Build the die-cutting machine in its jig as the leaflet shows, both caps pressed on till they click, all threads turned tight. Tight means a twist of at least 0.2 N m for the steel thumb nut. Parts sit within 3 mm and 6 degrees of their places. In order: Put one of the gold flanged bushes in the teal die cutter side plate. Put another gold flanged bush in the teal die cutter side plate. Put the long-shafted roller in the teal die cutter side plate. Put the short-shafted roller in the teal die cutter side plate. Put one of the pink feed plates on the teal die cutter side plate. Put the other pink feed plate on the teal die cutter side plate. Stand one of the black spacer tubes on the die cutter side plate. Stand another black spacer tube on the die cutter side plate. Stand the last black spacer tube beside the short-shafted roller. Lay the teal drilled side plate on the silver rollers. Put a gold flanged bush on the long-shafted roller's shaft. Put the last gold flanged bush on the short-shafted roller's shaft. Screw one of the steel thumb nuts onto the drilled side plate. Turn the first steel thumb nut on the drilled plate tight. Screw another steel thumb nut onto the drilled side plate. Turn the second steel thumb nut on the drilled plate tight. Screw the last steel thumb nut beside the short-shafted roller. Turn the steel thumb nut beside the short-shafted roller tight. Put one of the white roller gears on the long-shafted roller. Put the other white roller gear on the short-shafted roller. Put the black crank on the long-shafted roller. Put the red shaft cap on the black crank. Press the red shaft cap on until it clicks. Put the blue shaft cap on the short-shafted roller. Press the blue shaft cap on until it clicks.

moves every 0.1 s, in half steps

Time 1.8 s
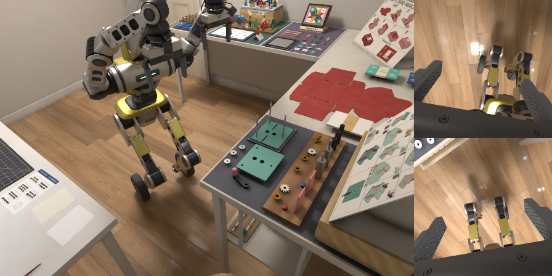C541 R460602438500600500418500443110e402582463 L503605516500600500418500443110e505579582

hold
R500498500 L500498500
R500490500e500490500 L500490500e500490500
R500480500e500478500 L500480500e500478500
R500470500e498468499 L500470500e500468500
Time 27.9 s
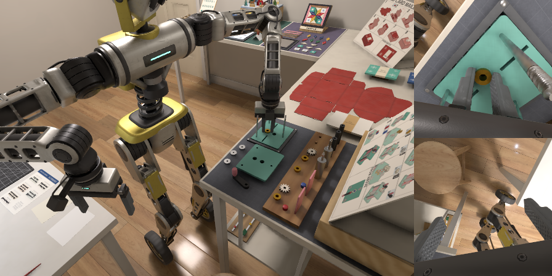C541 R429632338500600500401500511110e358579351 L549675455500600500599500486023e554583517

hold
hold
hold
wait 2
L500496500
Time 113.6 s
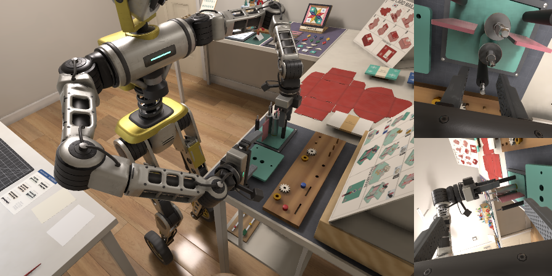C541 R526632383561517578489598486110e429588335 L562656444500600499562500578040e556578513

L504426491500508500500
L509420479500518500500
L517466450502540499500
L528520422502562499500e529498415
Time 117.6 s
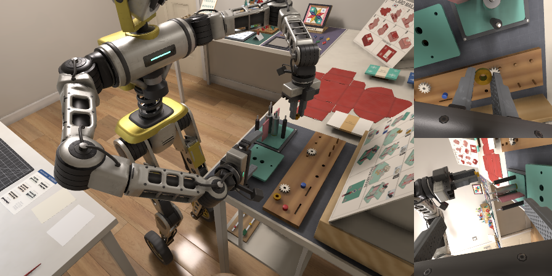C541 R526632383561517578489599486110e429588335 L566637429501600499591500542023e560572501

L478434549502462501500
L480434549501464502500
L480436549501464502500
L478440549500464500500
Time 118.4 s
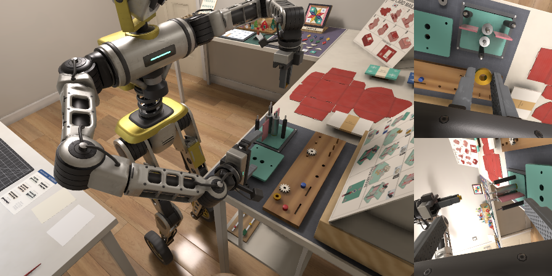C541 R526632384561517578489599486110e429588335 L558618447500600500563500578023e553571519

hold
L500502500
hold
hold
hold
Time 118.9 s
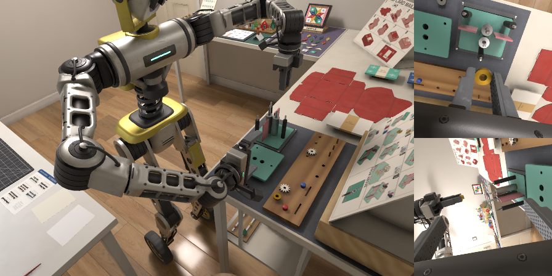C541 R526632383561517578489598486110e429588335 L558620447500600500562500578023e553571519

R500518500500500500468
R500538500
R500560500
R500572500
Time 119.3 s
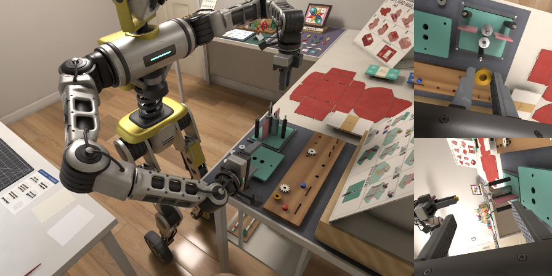C541 R526640383561517578489599486078e431593336 L558620447500600500562500578023e553571519

R498578501
R498574501
R500558500
R501538502
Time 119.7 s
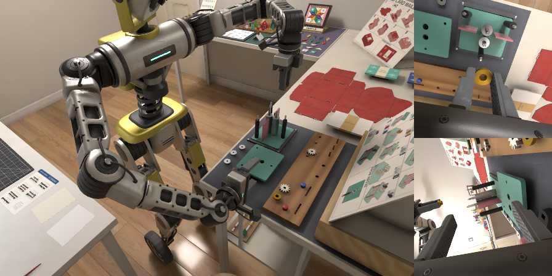C541 R526655383561517578490599487078e434603341 L558620447500600500562500578023e553571519

R500520500
hold
hold
hold
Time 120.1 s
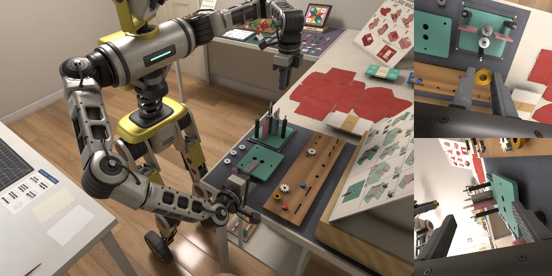C541 R526657383561517578490599486078e435604342 L558620447500600500562500578023e553571519

R506514507
R512530513
R515536519
R515532519500502500500
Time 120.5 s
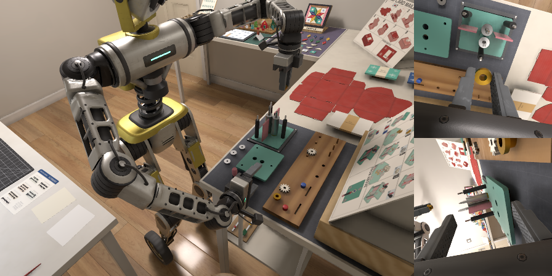C541 R528662386561517578489598486078e438608345 L558620447500600500562500578023e553571519

R516522521
R516514521
R518506520
R516502521
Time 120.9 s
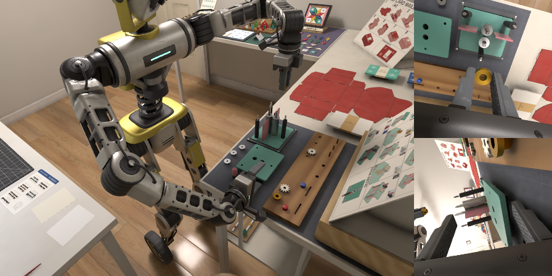C541 R531666390561517577489599486078e441611348 L558620447500600500562500578023e553571519

R514500519
R514500519
R515500517
R512500515
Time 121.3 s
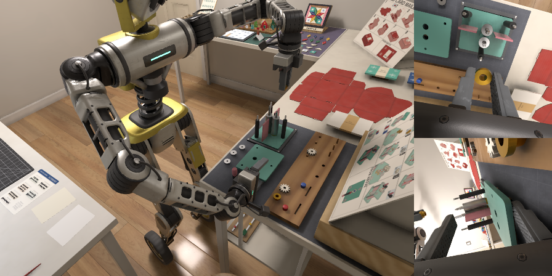C541 R535666395561517577489598486078e444612350 L558620447500600500562500578023e553571519

R506500509
hold
hold
R500500500500500500460
R500500500500500500460
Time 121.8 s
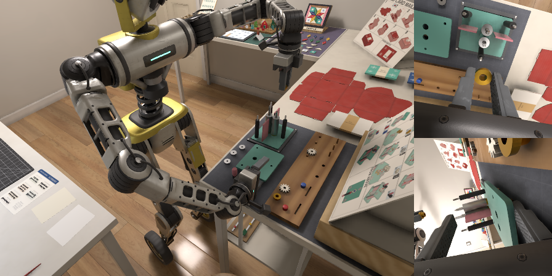C541 R535666395561517577489598486071e445612351 L558620447500600500562500578023e553571519

R500500500500500500460
R500498500500500500460
hold
R500498500
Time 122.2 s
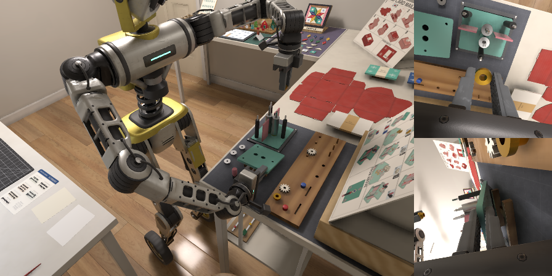C541 R535666395561518577489598486009e444612351 L558620447500600500562500578023e553571519

hold
hold
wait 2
R500496500
hold
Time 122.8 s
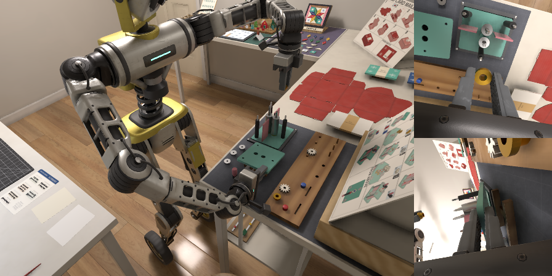C541 R535666395561518577489598485008e445612351 L558620447500600500562500578023e553571519

hold
hold
R498478501
R498456501
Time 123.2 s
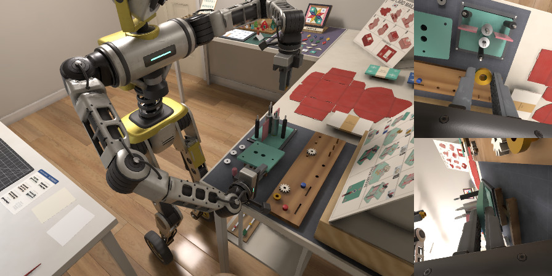C541 R535663395561518577489598485008e444611350 L558620447500600500562500578023e553571519

R500432500507500496500
R500416500512500492500
R504400505516500489500
R508394514517500487500
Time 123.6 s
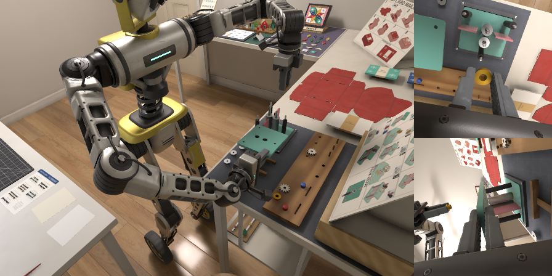C541 R536645396562509578494600493008e440604344 L558620447500600500562500578023e553571519

R517412541515498488500
R529438567512498491500
R536468588
R540488595506500498500
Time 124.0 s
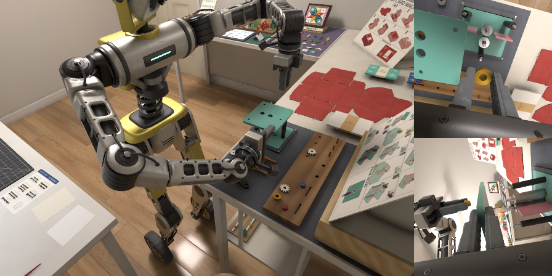C541 R542634411562501578500600499008e444604346 L558620447500600500562500578023e553571519

R541498599
R541502597
R535512584
R529522569
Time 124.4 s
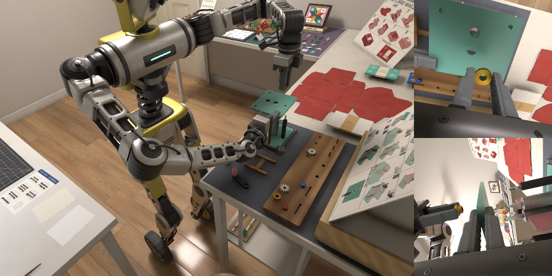C541 R551635430562500579500600500008e455609357 L558620447500600500562500578023e553571519

R517532541
R507532517
R500522500
hold
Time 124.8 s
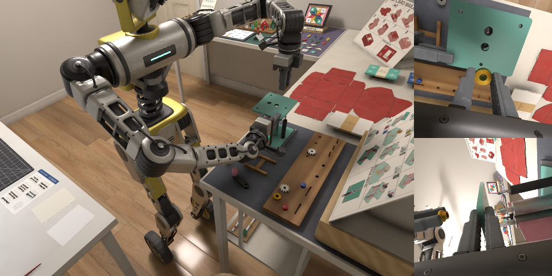C541 R552641434562500578500600500008e458613363 L558620447500600500562500578023e553571519

hold
hold
R502508499
R501518498504502499500
R501526498
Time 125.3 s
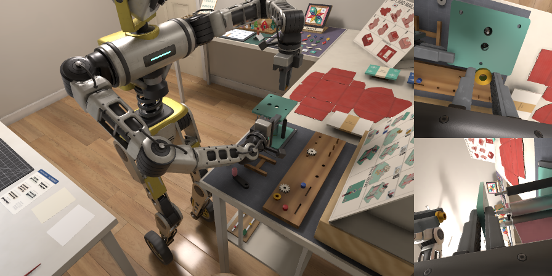C541 R553643434562500578500600500008e458614364 L558620447500600500562500578023e553571519

R500524500
R501516502
R501510502
R500502500
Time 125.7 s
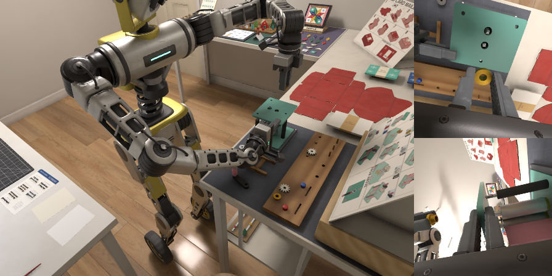C541 R553647434563500578500600500008e458617366 L558620447500600500562500578023e553571519

R499500498
R498500499
R498500501
R498502501
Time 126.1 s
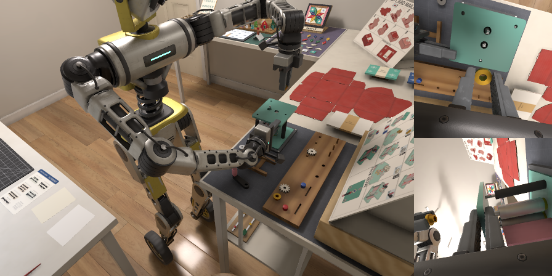C541 R553648434563500578500600500008e458617366 L558620447500600500562500578023e553571519

R500502500
hold
hold
hold
R500500500
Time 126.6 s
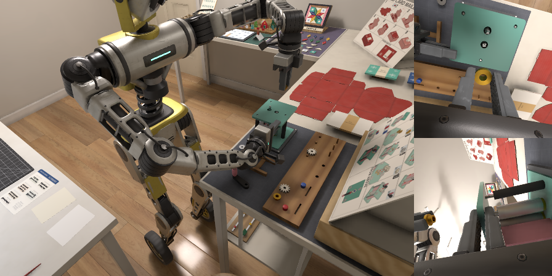C541 R553648434563500578500600500008e458617367 L558620447500600500562500578023e553571519

R500502500
R501506502
R501506502
R498506501
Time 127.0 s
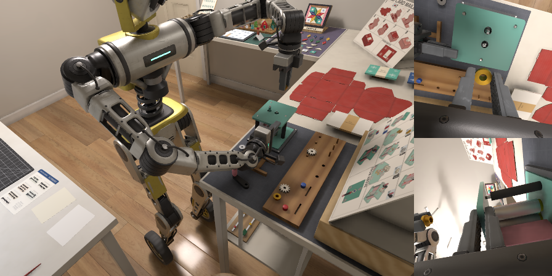C541 R553650434563500578500600500008e458618368 L558620447500600500562500578023e553571519

R498504499
R499506498
R500506500
R500506500
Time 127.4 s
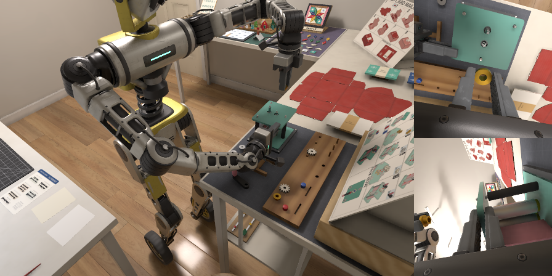C541 R553651434563499578500600501008e458619369 L558620447500600500562500578023e553571519

R500506500
R500506500
hold
R500502500498500499500
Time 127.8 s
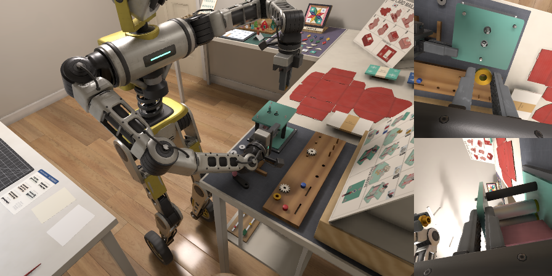C541 R553652434563498578500600502008e458619370 L558620447500600500562500578023e553571519

hold
hold
R500498500502500499500
hold
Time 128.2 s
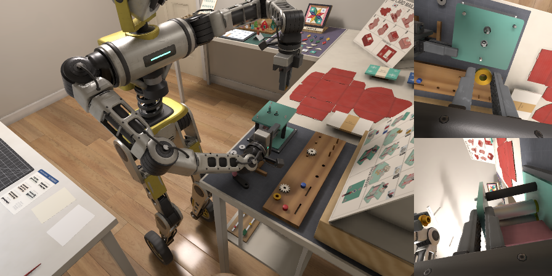C541 R553652434563497578501600502008e458620370 L558620447500600500562500578023e553571519

hold
hold
hold
R500498500504500499512
R500498500500500500500
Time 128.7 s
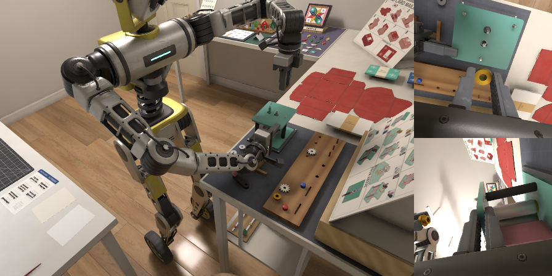C541 R553652433563498578501600502009e458620370 L558620447500600500562500578023e553571519

R500498500500500500500
hold
hold
hold
hold
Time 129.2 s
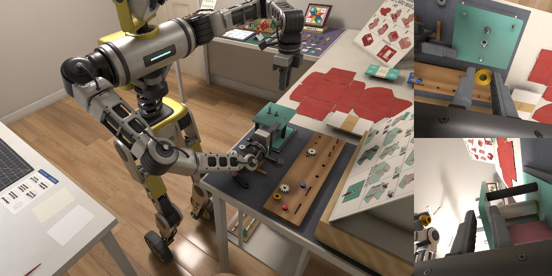C541 R553652433563498578501600502020e458619370 L558620447500600500562500578023e553571519

R492502492498500501500
R482504480496500501500
R474498466
R469490461
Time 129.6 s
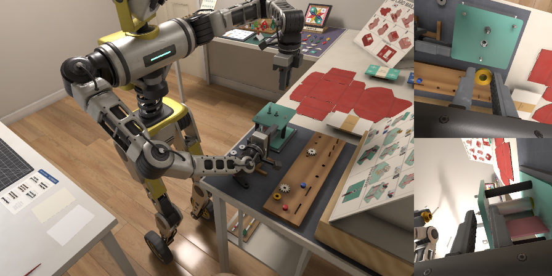C541 R549652430563499578501600500020e455619365 L558620447500600500562500578023e553571519

R465470456
R462448450
R459434449
R459430449
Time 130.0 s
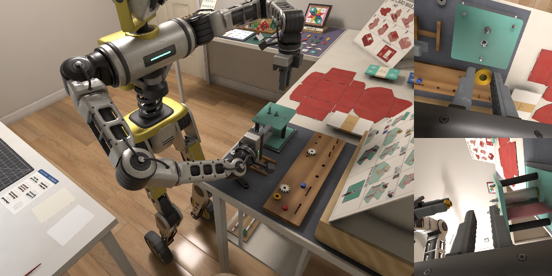C541 R542644421563499578500600500020e446612352 L558620447500600500562500578023e553571519

R466442458
R476458471
R488476485
hold
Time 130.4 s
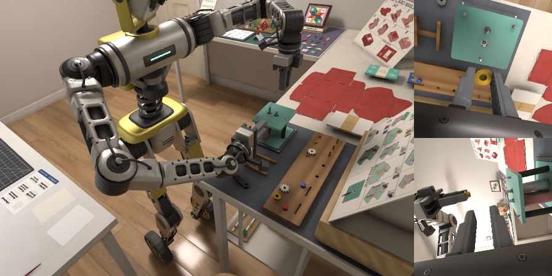C541 R536633413563500578500600500020e439605344 L558620447500600500562500578023e553571519

R499500498
hold
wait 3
R500502500
hold
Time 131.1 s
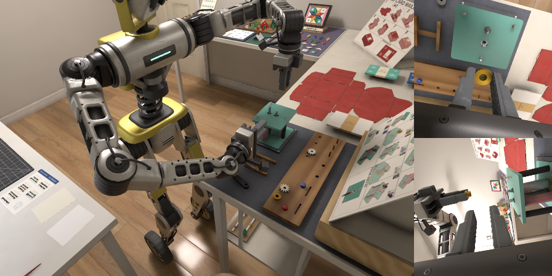C541 R536633412563499578501600500020e439605344 L558620447500600500562500578023e553571519

hold
hold
R500500500498500499500
R495498495494498493500
R484492488485496483500
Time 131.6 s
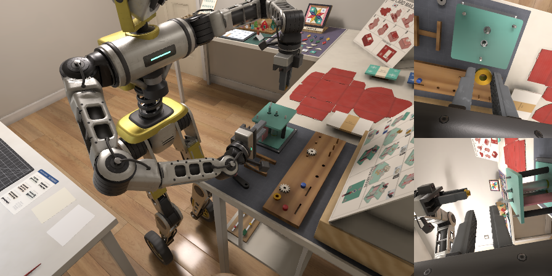C541 R535632411562500579504600497020e439605344 L558620447500600500562500578023e553571519

R472488481476492473500
R458484474467488461500
R446484469458484451500
R434484464449478443500
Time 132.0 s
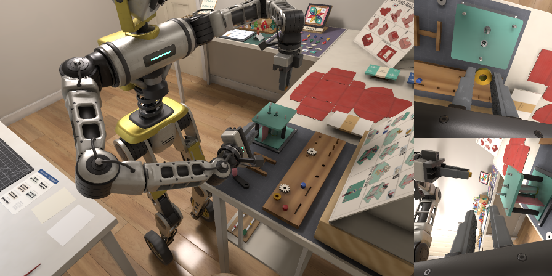C541 R527630406556503583530592476020e432601339 L558620447500600500562500578023e553571519

R422486459441474437500
R411490454435468431500
R401496448432462425500
R391504443427456423500
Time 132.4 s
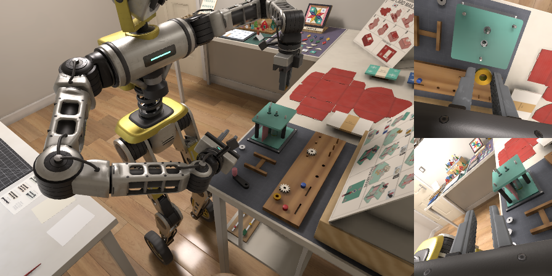C541 R505628395540523589581538455020e419592334 L558620447500600500562500578023e553571519

R383512437425450423500
R380516431424444425500
R380520425421438430500
R380524417421436439500
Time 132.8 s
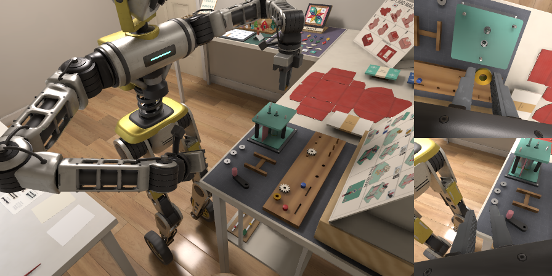C541 R479631380524556579595470493020e399583332 L558620447500600500562500578023e553571519

R383524412423432446500
R386520409426432456500
R392516409431432467500
R399510410436436478500
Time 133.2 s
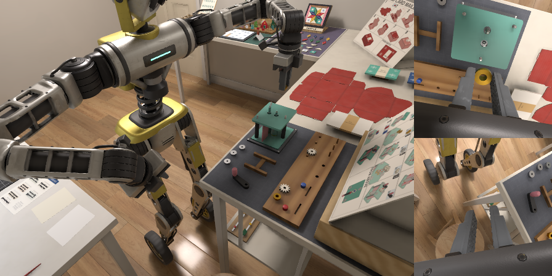C541 R455635360513586549570457557020e379578338 L558620447500600500562500578023e553571519

R406504414440442485500
R414500422446448492500
R423494432452454499500
R435490443460462505500
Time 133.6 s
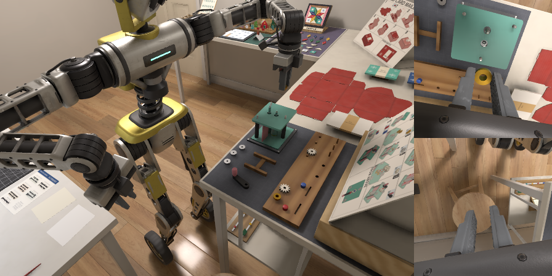C541 R437635344505598517541483590020e364577346 L558620447500600500562500578023e553571519

R446490455469470507500
R458492466476478504500
R470492475483484505500
R484494488490492503500
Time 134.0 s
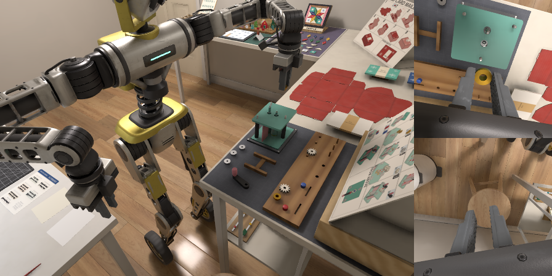C541 R429633338500600501526499596020e358577351 L558620447500600500562500578023e553571519

R495498495496498501500
hold
hold
L491514505
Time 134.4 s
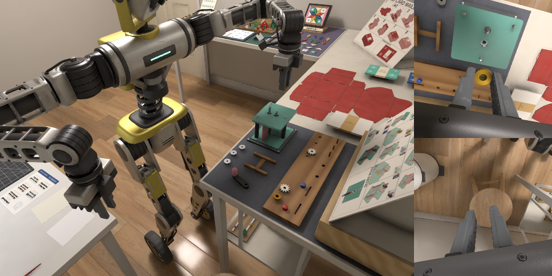C541 R429632337500600500526500596020e358577351 L558620447500600500562500578023e553571519

L482530511
L475548521
L468560525
L468564525498500501500
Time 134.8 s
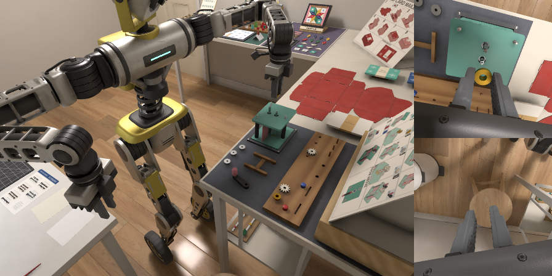C541 R429633337500600500526500596020e358577351 L553630451500600500562500578023e551574523

L471562522
L481550515
L493536506
L498518501
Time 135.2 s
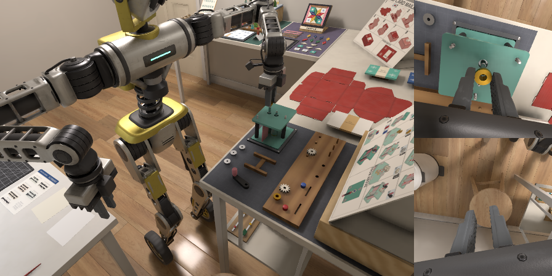C541 R429633337500600500526500596020e358577351 L549641454500600499562501578023e549577526

hold
hold
hold
L502500499497500503500
L504502501490500509500
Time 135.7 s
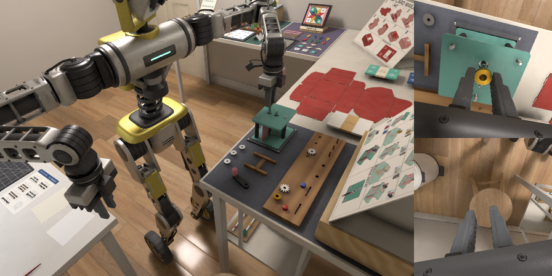C541 R429633337500600500526500596020e358577351 L549641454499600499562502578023e549577527

L503504503483500513500
L503504503481500514500
L502502499486500510500
L499502496493500506500
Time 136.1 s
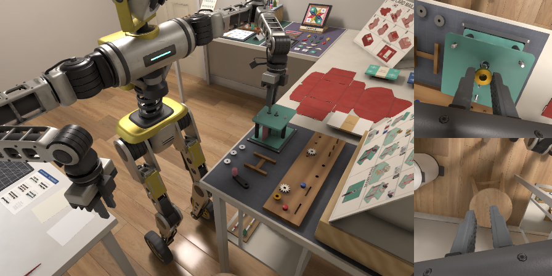C541 R429632338500600500526500596020e358577351 L549642455490599487562516577023e544578533

L497502497502500499500
L498502499512500491500
L498502499517500487500
L499504498519500486500
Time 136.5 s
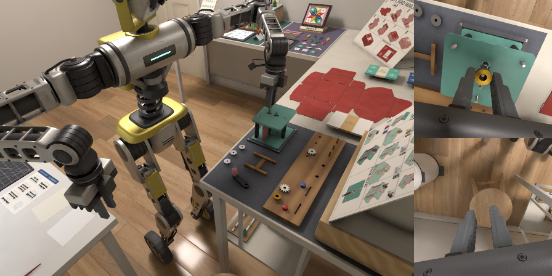C541 R429633337500600500526500596020e358577351 L549643454495600493562508578023e547577529

L500508500513500488500
L500510500507500494500
L500512500
L500512500
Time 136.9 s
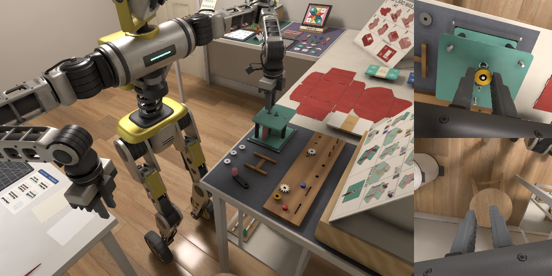C541 R429633337500600500526500596020e358577351 L549644454500600500562500578023e550577525

L501512502
L501512502
L500512500
L500510500
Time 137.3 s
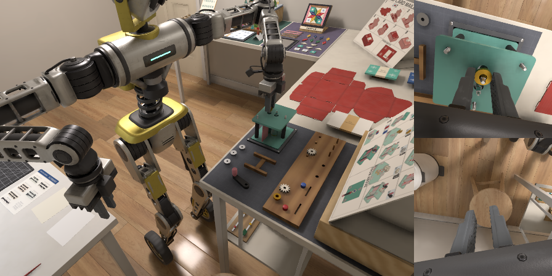C541 R429633337500600500526500596020e358577351 L549647454500600500562500578023e550578525

L500506500
L500504500
hold
L499502498
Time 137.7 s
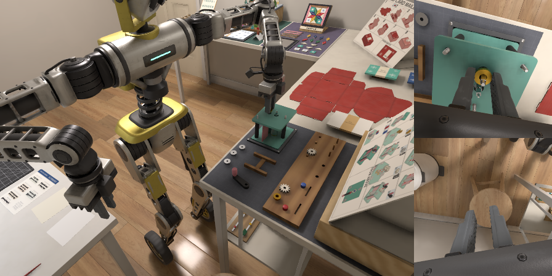C541 R429633337500600500526500596020e358577351 L549648454500600500562500578023e550578525

L500502500
hold
hold
L500504500
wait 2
L500496500
